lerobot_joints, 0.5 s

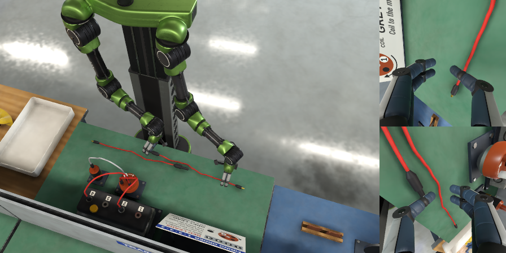R joints -68 5 84 8 -96 87, 285 118 75, 47 -26 -84, 82 -22 53, 27, tips 0 -23 146, 12 22 146, -12 21 146. L joints 62 6 82 -6 -96 -60, 331 582 71, 52 -3 -86, -85 -8 -51, 27, tips 0 23 145, 12 -21 146, -12 -22 146. Torso joints 824. Base. Camera 1087 631 1852, -50 -16 -85, -31 95 0
{"right_j1.pos": -67.6, "right_j2.pos": 4.9, "right_j3.pos": 83.9, "right_j4.pos": 7.5, "right_j5.pos": -95.6, "right_j6.pos": 87.4, "right_grip.pos": 22, "right_thumb_x.pos": 0.0, "right_thumb_y.pos": -23.0, "right_thumb_z.pos": 145.6, "right_index_x.pos": 11.5, "right_index_y.pos": 21.7, "right_index_z.pos": 146.5, "right_middle_x.pos": -11.5, "right_middle_y.pos": 21.4, "right_middle_z.pos": 146.3, "left_j1.pos": 62.4, "left_j2.pos": 6.4, "left_j3.pos": 81.8, "left_j4.pos": -5.7, "left_j5.pos": -96.2, "left_j6.pos": -60.0, "left_grip.pos": 21, "left_thumb_x.pos": 0.0, "left_thumb_y.pos": 22.6, "left_thumb_z.pos": 144.8, "left_index_x.pos": 11.5, "left_index_y.pos": -21.4, "left_index_z.pos": 146.3, "left_middle_x.pos": -11.5, "left_middle_y.pos": -21.6, "left_middle_z.pos": 146.4, "t1.pos": 823.9, "forward.pos": 0.0, "left.pos": 0.0, "turn_left.pos": 0.0}

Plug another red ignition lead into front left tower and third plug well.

{"right_j1.pos": -71.0, "right_j2.pos": 17.0, "right_j3.pos": 64.7, "right_j4.pos": 10.4, "right_j5.pos": -100.3, "right_j6.pos": 87.6, "right_grip.pos": 22, "right_thumb_x.pos": 0.0, "right_thumb_y.pos": -22.9, "right_thumb_z.pos": 145.6, "right_index_x.pos": 11.5, "right_index_y.pos": 21.8, "right_index_z.pos": 146.2, "right_middle_x.pos": -11.5, "right_middle_y.pos": 21.4, "right_middle_z.pos": 146.0, "left_j1.pos": 65.8, "left_j2.pos": 11.9, "left_j3.pos": 73.7, "left_j4.pos": -14.8, "left_j5.pos": -84.8, "left_j6.pos": -65.3, "left_grip.pos": 21, "left_thumb_x.pos": 0.0, "left_thumb_y.pos": 23.0, "left_thumb_z.pos": 144.7, "left_index_x.pos": 11.5, "left_index_y.pos": -21.1, "left_index_z.pos": 146.3, "left_middle_x.pos": -11.5, "left_middle_y.pos": -21.7, "left_middle_z.pos": 146.4, "t1.pos": 823.9, "forward.pos": -0.2, "left.pos": 0.1, "turn_left.pos": 0.0}
